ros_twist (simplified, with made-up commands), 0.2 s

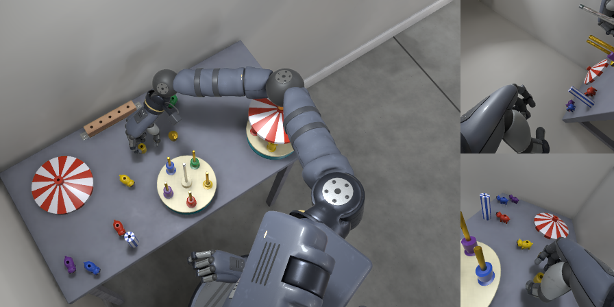R 576 -132 875, -26 13 -96, 44 90 0, 21, tips 15 22 124, 15 72 126, 6 44 74, -10 40 66, -21 39 60. L 240 44 931, 51 61 -60, -63 -21 -75, 25, tips 16 -19 107, 17 -75 107, 6 -43 74, -10 -40 66, -21 -39 59. Base. Camera 104 154 2216, 19 -30 -94, -77 -63 4

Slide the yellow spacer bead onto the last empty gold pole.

right_twist: {linear: {x: 0.093, y: 0.001, z: -0.094}, angular: {x: 0.04, y: 0.10, z: 0.42}}
right_gripper: {position: 0.020}
right_thumb: {thumb_x: 0.000, thumb_y: 0.000, thumb_z: 0.000}
right_index: {index_x: 0.000, index_y: 0.000, index_z: 0.000}
right_middle: {middle_x: 0.000, middle_y: 0.000, middle_z: 0.000}
right_ring: {ring_x: 0.000, ring_y: 0.000, ring_z: 0.000}
right_little: {little_x: 0.000, little_y: 0.000, little_z: 0.000}
left_twist: {linear: {x: 0.000, y: 0.000, z: 0.000}, angular: {x: 0.00, y: 0.00, z: 0.00}}
left_gripper: {position: 0.025}
left_thumb: {thumb_x: 0.000, thumb_y: 0.000, thumb_z: 0.000}
left_index: {index_x: 0.000, index_y: 0.000, index_z: 0.000}
left_middle: {middle_x: 0.000, middle_y: 0.000, middle_z: 0.000}
left_ring: {ring_x: 0.000, ring_y: 0.000, ring_z: 0.000}
left_little: {little_x: 0.000, little_y: 0.000, little_z: 0.000}
cmd_vel: {linear: {x: 0.000, y: 0.000}, angular: {z: 0.00}}
